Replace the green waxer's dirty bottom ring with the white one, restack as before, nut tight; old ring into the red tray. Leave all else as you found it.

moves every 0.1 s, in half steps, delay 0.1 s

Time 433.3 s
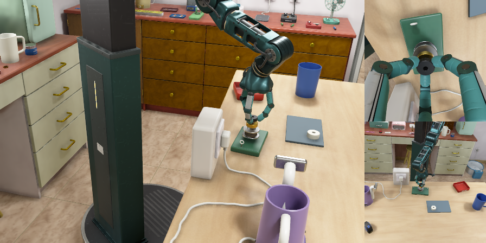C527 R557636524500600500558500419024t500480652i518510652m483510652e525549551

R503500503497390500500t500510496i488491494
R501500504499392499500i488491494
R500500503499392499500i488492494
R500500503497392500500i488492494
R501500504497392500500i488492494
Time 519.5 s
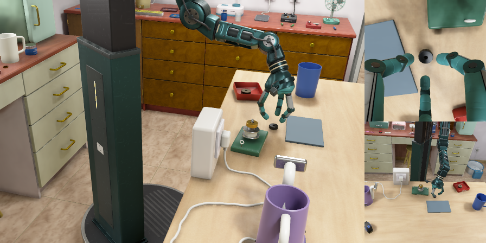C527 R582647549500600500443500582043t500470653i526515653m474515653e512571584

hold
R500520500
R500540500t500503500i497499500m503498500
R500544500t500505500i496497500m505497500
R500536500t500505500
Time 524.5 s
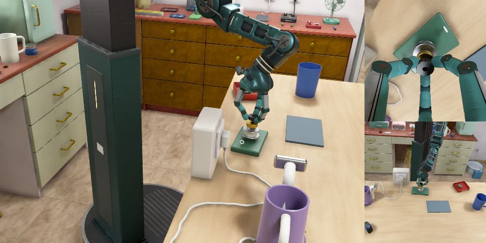C527 R558635524500600500599500489024t500479652i518510652m483510652e525556561

R499500501501610501500
R499500501500610500500
R500500500501610499500
R500500500501608499500i491494496m511493494
R499500501500608500500
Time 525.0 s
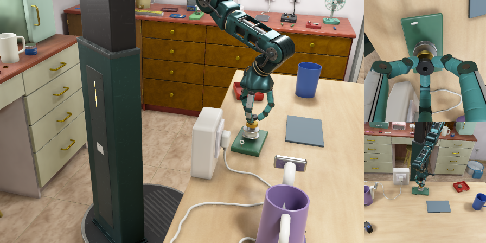C527 R558635524500600500543500410024t500479652i518510652m483510652e524550551

R500500500500610500500
R500500500500610500500
R500500500500610500500
R500500500499608499500
R499500501499608499500
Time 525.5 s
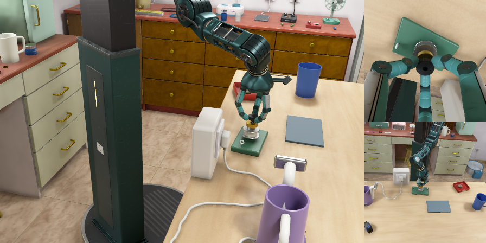C527 R558635524499600500448500415024t500479652i518510652m483510652e510563558

R499500501500610500500
R500500500500610500500
R500500500500610500500
R499500501497608500500t500507497i492494496m509494495
R499500501497606500500t500503499i497498499m504497499
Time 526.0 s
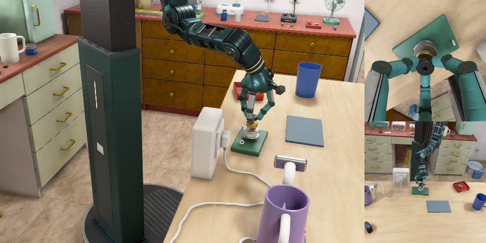C527 R558635524500600501400500499024t500479652i518510652m483510652e498573572

R499500501499602499500t500499500i501500500m499500500
R500500500499574499500
R500500500500534500500t500499500i502501500m499501500
R500500500500508500500t500498500i502501500m498501500
Rt500496500i504502500m496502500
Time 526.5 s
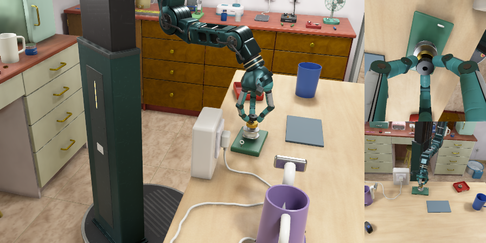C527 R558635524500600500418500558028t500477653i520511652m481511653e495575580

R500500500500500500500i503502500
hold
R499500501500492500500
R499500501501456501500
R499500501501420501500
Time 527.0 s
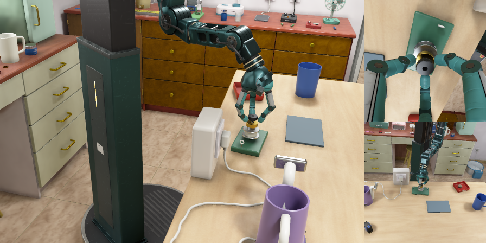C527 R557635524500600500415500553036t500474653i523513653m477513653e495575580

R501500499500400500500
R501500499500392500500
R501500499500390500500
R501500499501390499500
R501500499501390499500
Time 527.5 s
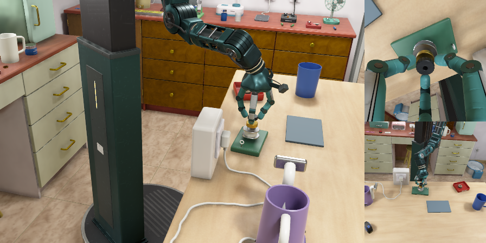C527 R557635524499600500407499463036t500473653i523513653m477513653e499572570

R501498499500390500500
R501498499500390500500
R500500500500390500500
R500500500500390500500
R501498501500390500500
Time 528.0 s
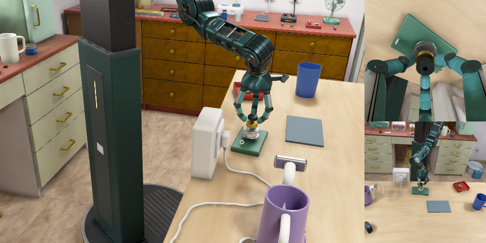C527 R557635524500600500482500402036t500473653i523513653m477513653e511562556

R501498501500390500500
R501500501501390501500
R501500501500390503500
R500498500499390501500
R499500501500392500500
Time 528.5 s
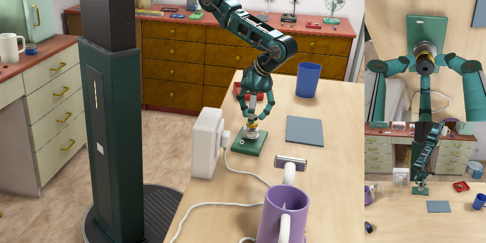C527 R558635524500600500574500432036t500473653i523513653m477513653e526550552

R500500503500390500500
R500500503500390500500
R499500501499390501500
R500500500499390501500
R499500501500390500500
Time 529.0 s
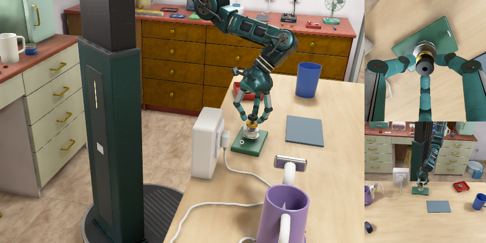C527 R558635524500600500597500526036t500473653i523513653m477513653e524558563

R499500501500390500500
R499500501499392499500
R499500501499392499500
R499500501500390500500
R497500500499390501500
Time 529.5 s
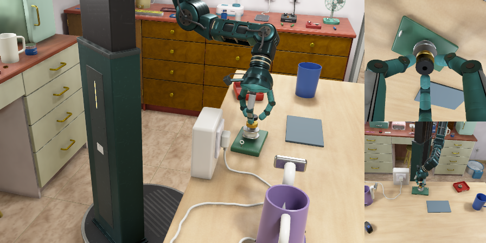C527 R558635524500600501530499595036t500473653i523513653m477513653e509570576

R497500500499392499500t500503500i498499500m503498500
R499502501499394499500t500506500i496497500m505497500
R500500500499400499500
R500500497499458499500t500501500i495497500m505497500
R499500499500536500500i495497500m505497500
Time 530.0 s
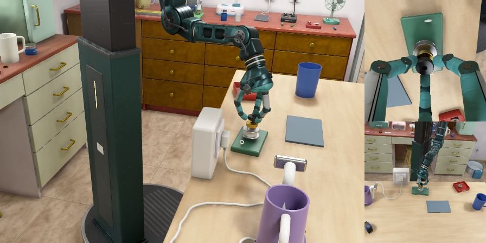C527 R558635524500600500442500582028t500477653i520511653m481511653e497575581

R499502501501586501500t500502499i499500500m502499499
R500502500500606500500t500507498i497498498m505497497
R501502499500610500500t500510497i493496496m509495495
R500500500500610500500t500512496i490494495m512493494
R500500500501610501500i490494495
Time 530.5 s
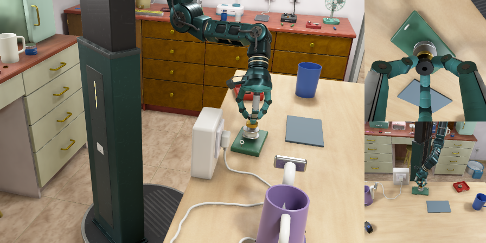C527 R558635524501600500520500598025t500479653i518510652m482510653e504572578

R500500500501610501500t500510496m512493494
R500500500501612501500
R500500500501610501500
R500500500501610501500
R500500500500610500500
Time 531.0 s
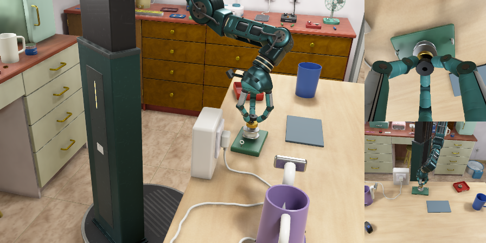C527 R558635524500600500594500535024t500479653i517510652m483510652e520562568

R499500501500610500500
R499500501500608500500
R499500501501608501500
R499500501503610500500
R499500501501610499500
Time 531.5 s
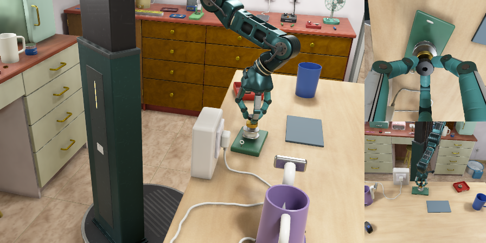C527 R558635524500600500580500440024t500479653i517510652m483510652e527550554

R499500501500610500500
R499500501500610500500
R499500501500610497500
R499500501500608497500
R499500501499610499500
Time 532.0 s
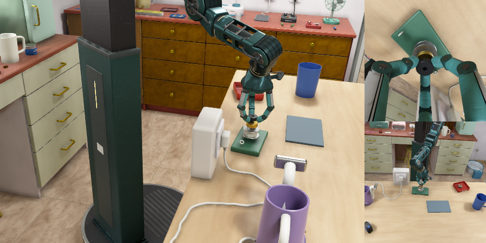C527 R558635524500600500491500400024t500479653i518510652m483510652e516557553

R499500501500610500500
R499500501499610499500
R499500501499610499500
R499500501499610499500
R499500501499610499500
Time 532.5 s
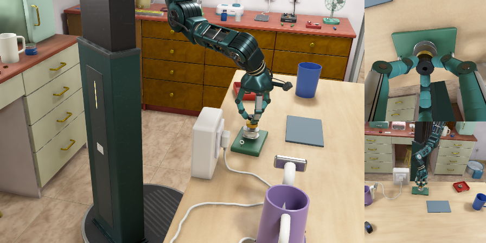C527 R557636524499600501411500454024t500479653i518510652m483510652e503569565

R499500501497610500500
R499500501497608500500t500505498i495497498m505496498
R501500501497604500500t500501500i500500501m500500501
R501500501497586500500t500499500i501501500m499501500
R500500500496548499500t500499500i501501500m499501500
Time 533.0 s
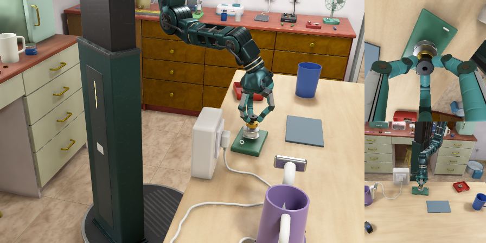C527 R558636524500600502412499547026t500478653i519511653m482510653e496574578

Rt500498499i501501499m498501499
Rt500498499i502501499m497501499
Rt500496500i504502500m496503500
Rt500497500
Ri502501500
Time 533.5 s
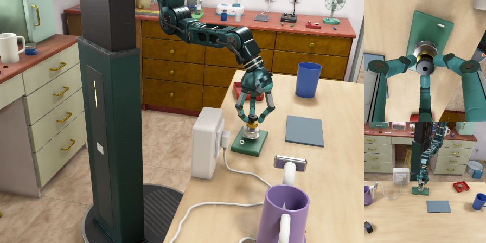C527 R558636524501600500418501558034t500474653i522513652m479512652e495575580

hold
hold
R497500500501460501500
R497500500501418501500
R499498499500398500500
R501498499499392499500
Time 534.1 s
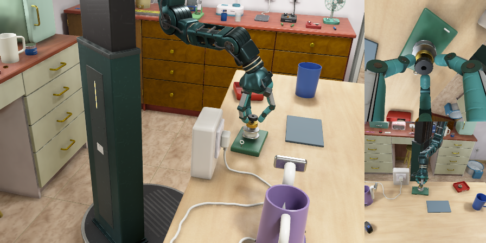C527 R557636524500600501403499523037t500473653i523513652m477513653e495574578

R501500499499390499500
R503500497500390500500
R501500499500392500500
R501498499500390500500
R500500500501390501500
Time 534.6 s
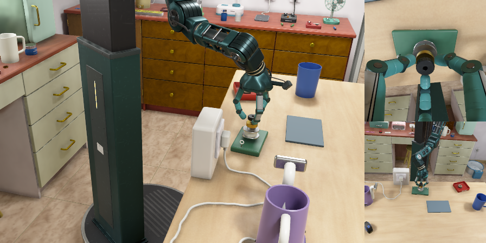C527 R557636524500600499428500431037t500473653i523513652m477513653e503569565

R501498499501390501500
R500500500500390500500
R501498501500390500500
R501500501501392501500
R503498500500390500500
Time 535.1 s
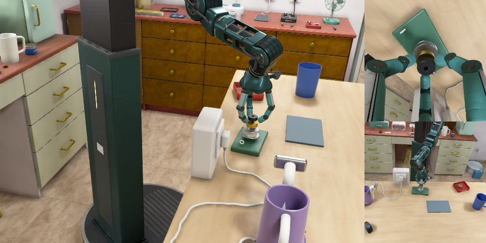C527 R557636524500600500520500402037t500473653i523513652m477513653e517557553

R501498501500390500500
R500500503500390500500
R499500501499390501500
R499500501499390501500
R501500501499392501500
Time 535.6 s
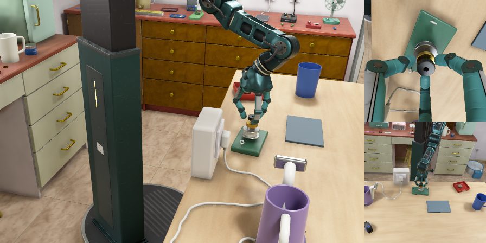C527 R557636524500600500594500465037t500473653i523513652m477513653e526552555

R500500503500390500500
R499500501500390500500
R499500501499390501500
R499500501499390501500
R499500501500390500500
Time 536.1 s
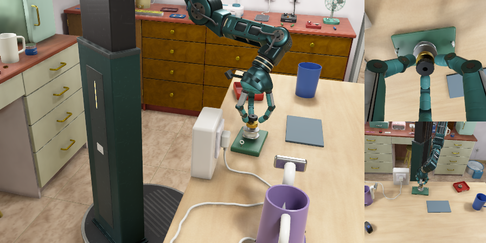C527 R558635524500600500580500560037t500473653i523513652m477513653e519563569

R499500501500390500500
R499500501499390499500
R497502500499392499500
R497500500500392500500t500502500i499500500m502499500
R500500500500394500500t500505500i496498500m505497500
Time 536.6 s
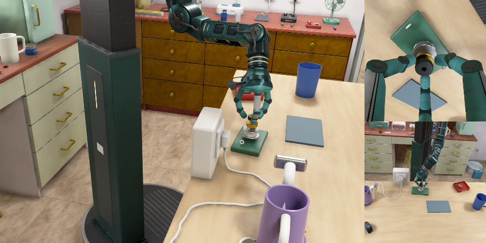C527 R557636524500600501492499600037t500473653i523513652m477513653e503573579

R499500499499398499500t500505500
R499500499499452499500t500505500i496498500m505497500
R499500499499530499500t500500499i496498501m505497500
R499502501500582500500i496498500m501499499
R500502500500604500500t500500499i496498500
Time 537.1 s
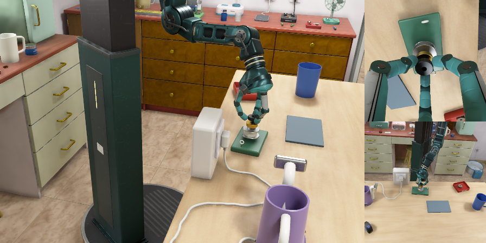C527 R557636524500600500460500592027t500476653i518511653m482511654e497575581

R501500499500610500500i495497500m500500499
R501500499500610500500t500503499i497498498m507496498
R501500499501610501500t500506498i493496496m511493496
R501500499501610501500t500509497i489494494m515491494
R500500497501610501500
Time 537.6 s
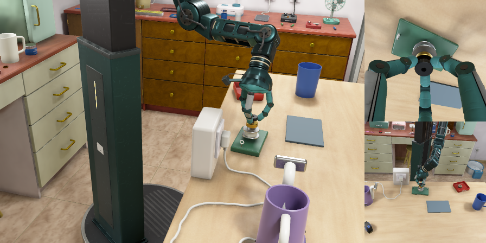C527 R557636524501600500555499583025t500477652i516509652m482510653e510570575

R499500499501610501500
R497500497501612501500t500507497i489494494
R497500497501612501500m513492493
R496500499501610501500
R496500499503610500500
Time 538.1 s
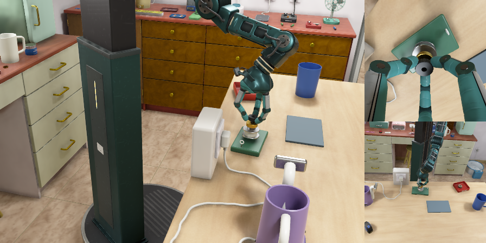C527 R558636524500600499600500498024t500478652i516509652m482510653e524557562

R494500500503612500500
R494498500501612499500
R494500500501612499500
R494500503503610497500
R494500503503612497500
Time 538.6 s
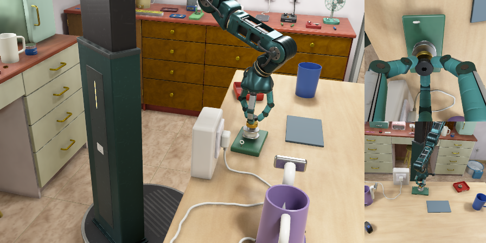C527 R558636524499600499552499415024t500478652i517510652m483510653e525550552

R494500503501612499500
R494500503501612499500
R496500504501610499500
R496500504501610496500
R496500504500612497500
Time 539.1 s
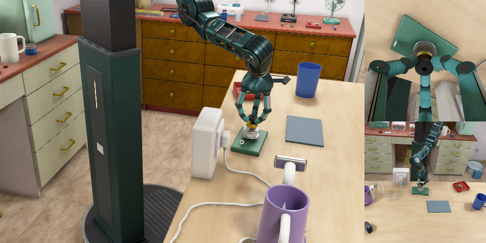C527 R557636523498600500456499410024t500478652i517510652m483510652e511562557

R499500504500612497500
R499500504500612497500i488494494m512494495
R499498504500612497500
R499500504499610499500
R500500503497608497500t500504498i493497497m507496497
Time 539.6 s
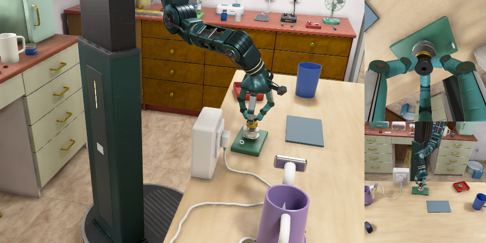C527 R557636524499600501401499490024t500477652i516509652m483510653e499572571

R500498503497606497500t500501500i499500500m501500500
R501498501497590497500t500499500i501501500m499500500
R503500500497552497500t500499500i502501500m499501500
R503500500t500498499m498501499
Rt500498500i502501500m498501499
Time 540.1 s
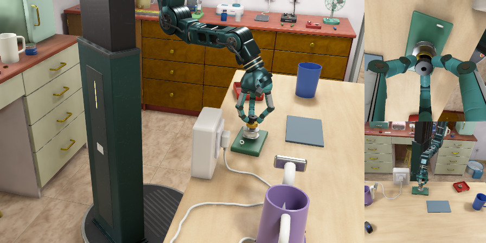C527 R557636524500600500418500558028t500475652i518511653m481511653e495575580

Rt500498500i503502500m498501499
Rt500501500i502501500m498501500
Rt500501500i503502500m497502500
Rt500500501
R500500503i502501500
hold
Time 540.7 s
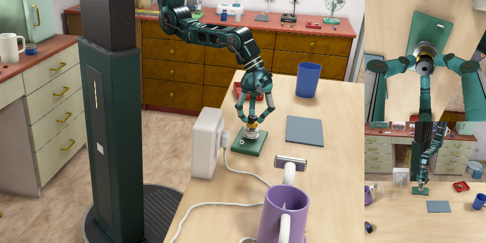C527 R557636524500600500418500558034t500474652i522513653m478513652e495575580

R500500500
hold
hold
R500500500500472500500
R500498500501434501500
R500498500501410501500
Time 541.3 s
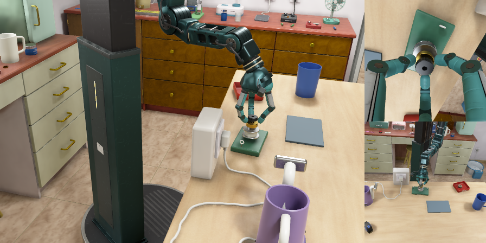C527 R557636524500600500411500546036t500474653i523513653m477513652e495575580

R500496497500398500500
R500498497501392499500
R503498497501388499500
R501498499500388500500
R501500499500390500500
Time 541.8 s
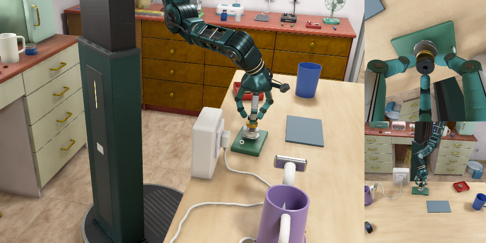C527 R557636524500600500412500453036t500474653i523513653m477513652e500571569

R501500499500392500500
R500498500500390500500
R500498500500390500500
R501500501501390501500
R501500501501392501500
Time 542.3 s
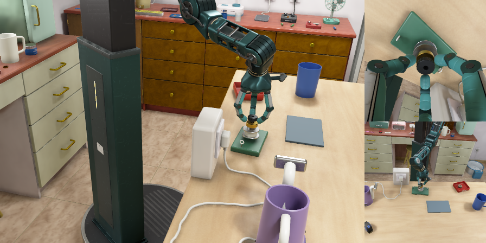C527 R557636524500600499492499400036t500474653i523513653m477513652e513560556

R501498501500392500500
R501498501500390500500
R501500501500390500500
R501500501500390500500
R499500501499390501500
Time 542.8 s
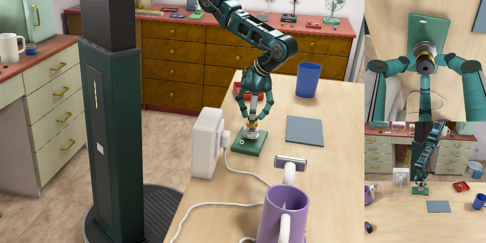C527 R558635524501600500580499439036t500474653i523513653m477513652e526550553

R499500501499390501500
R499500501499390501500
R499500501499390501500
R499500501500390500500
R500500503500392500500
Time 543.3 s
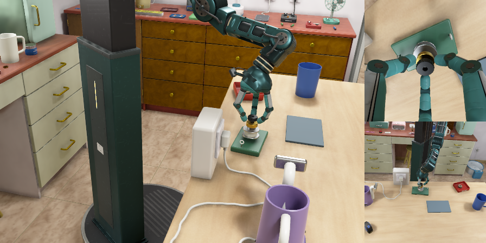C527 R558635524500600500593500536036t500474653i523513653m477513652e522560565

R499500501499392501500
R499500501499390501500
R499500501500390500500
R499500501500390500500
R497500500499390499500
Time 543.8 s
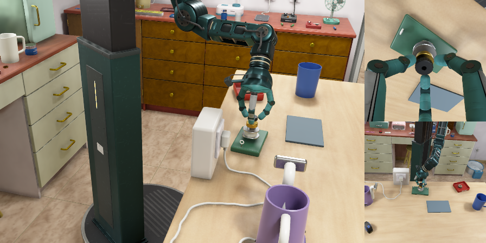C527 R558635524500600501520500598036t500474653i523513653m477513652e508571576

R499500499499392499500t500506500i495497500m504498500
R499500499500396500500
R500500497499424499500t500506500m504498500
R500502500499498499500t500501499i495497500m504498500
R500502503500566500500i495497500m504498500
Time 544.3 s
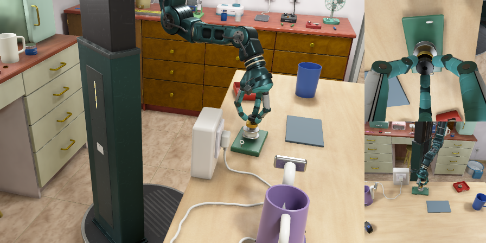C527 R557635524500600500443500582027t500478653i519511653m481511652e497575581

R500502503501598501500t500504498i498499499m502499499
R500500500500608500500t500509497i495497496m505497497
R500500500500612500500t500513496i491494494m508495495
R500500500500612500500i490494495m510494495
R500500500501610501500i490494495m510494495
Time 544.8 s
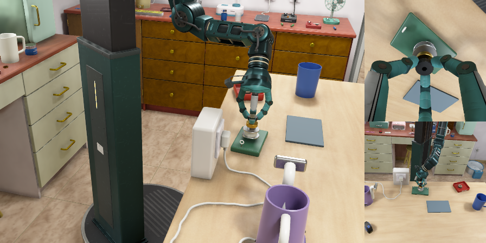C527 R557636524501600500530500595024t500479653i517510652m482510652e506572578

R500500500501610501500
R500500500501610501500m510494495
R500500500501610501500
R500500500500610500500
R500500500500610500500
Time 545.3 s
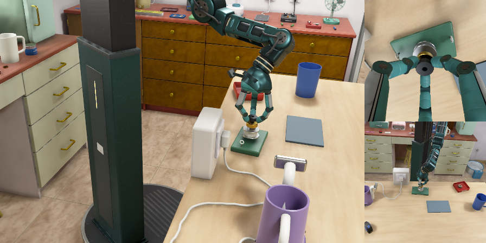C527 R558636524500600500597500525024t500479653i517510652m482510652e521561566

R499500501500610500500
R497500500501610501500
R497500500503610500500
R497500500501608499500
R497500500500608500500
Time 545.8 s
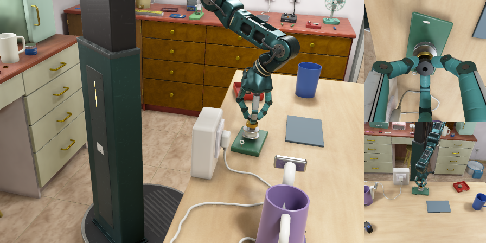C527 R558636524500600500573500432024t500480653i517510652m482511652e527549553

R497500500500610500500
R497500500499610499500
R497500500499610499500
R496500501499610499500
R497500503499610499500
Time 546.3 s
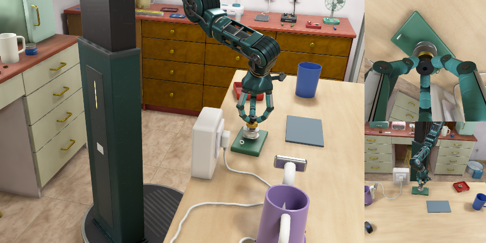C527 R558636524499600500482500402024t500480653i517510652m482510652e515558554

R497500503499612499500
R497500503499612499500
R497500503499610499500
R497500503499610499500
R497500503497610500500
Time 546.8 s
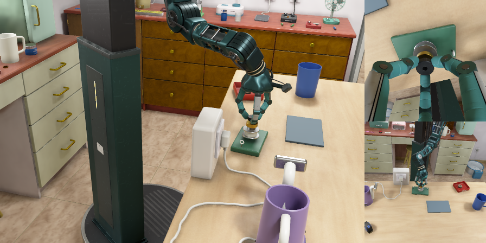C527 R558636524499600501407500463024t500480653i517510652m482510652e502570567

R497500503497610500500t500508497i492495496m507495497
R497500503497606500500t500503499i497498499m502498499
R499500504497600500500t500499500i501500500m499500500
R500500503496566499500t500499500i501501500m499501500
R501500501496528499500t500499500i502501500m498501500
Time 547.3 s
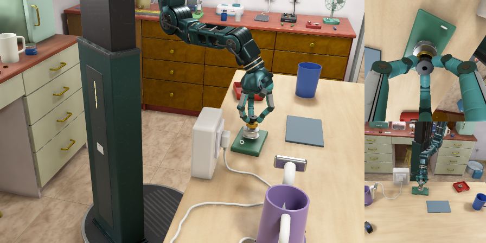C527 R557636524500600502415499553027t500478653i519511653m482511652e496575578

R500498500t500498500i502501500m497502500
Rt500495499i503502499m496502500
Rt500496499i503502499
Ri502501500
R499500499499492501500
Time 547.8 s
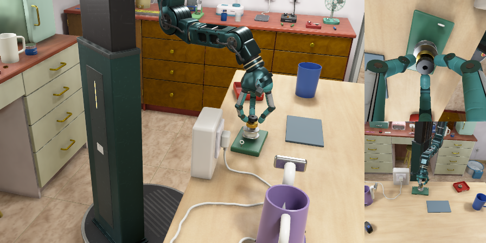C527 R558636524500600500418500558036t500473653i522513652m478513652e495575580

R497500500499456501500
R500500500500420500500
R501500499500400500500m499500501
R501498496500396500500t500501500
R500500497500394500500
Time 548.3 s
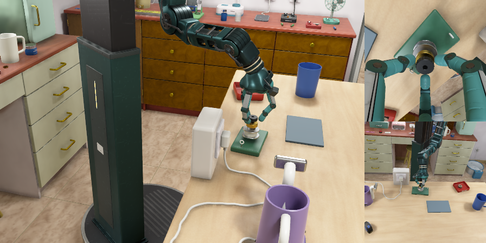C527 R557636524499600500400499503037t500473652i523513652m477513652e496574576

R501500499501394499500
R501500499501394499500
R501498499500394500500
R500498500500394500500
R500498500500396500500
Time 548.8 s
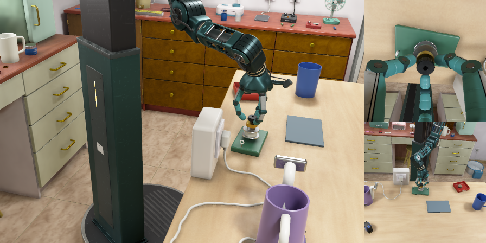C527 R557636524500600500441500419037t500474652i523513652m477514653e505567562

R500500500500396500500
R501500501500394500500
R501500501500394503500
R503498500499394501500
R501498501500396500500
